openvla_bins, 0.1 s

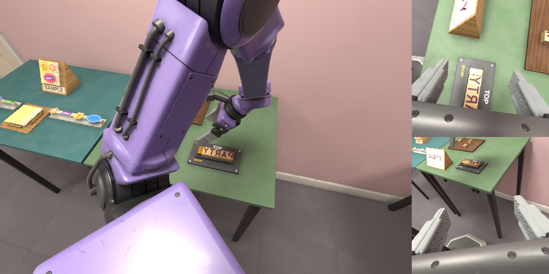R 341 291 258, -40 -38 84, 91 -29 30, 94. L 3 -29 639, -58 38 72, 24 -77 60, 90. Base. Head 56 52. Camera 1493, 0 -62 -79

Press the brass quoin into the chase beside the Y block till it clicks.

done
